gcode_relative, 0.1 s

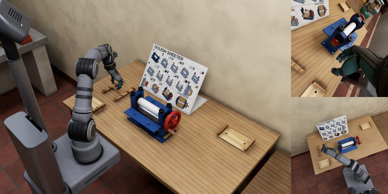R 440 231 1005, -1 32 -95, 3 -95 -32, 29, tips 12 19 104, 18 60 105, 4 60 105. Base. Camera -367 -857 2015, 53 56 -64, 71 -71 -3

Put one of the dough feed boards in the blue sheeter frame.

G91 G1 X-13.1 Y15.2 Z-17.7 A0.0 B0.0 C0.0 S28.3
